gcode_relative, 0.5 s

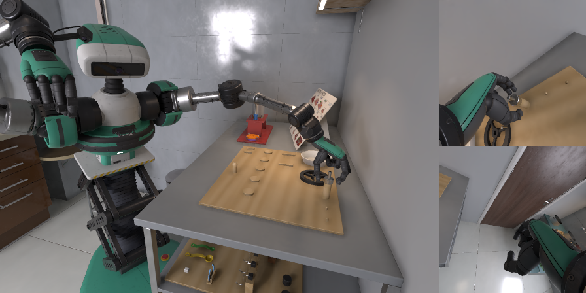R 471 -235 327, 6 0 -100, 100 1 6, 17, tips 17 24 106, 17 70 108, 6 43 74, -10 40 66, -21 39 59. L 745 393 81, 1 1 -100, -87 -49 -1, 44, tips 15 -17 124, 24 -76 126, 6 -76 126, -10 -40 66, -21 -39 60. Base. Camera 1030 -335 447, -69 63 -35, 67 74 0

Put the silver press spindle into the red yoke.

T1 G91 G1 X0.0 Y0.0 Z0.0 A0.0 B0.0 C0.0 S17.2
T2 G91 G1 X0.0 Y-0.3 Z-1.1 A0.0 B0.0 C0.0 S19.8
T2 M100 (thumb) -0.1 -12.8 0.0
T2 M100 (index) 0.0 13.7 0.0
T2 M100 (middle) 0.0 14.0 0.0
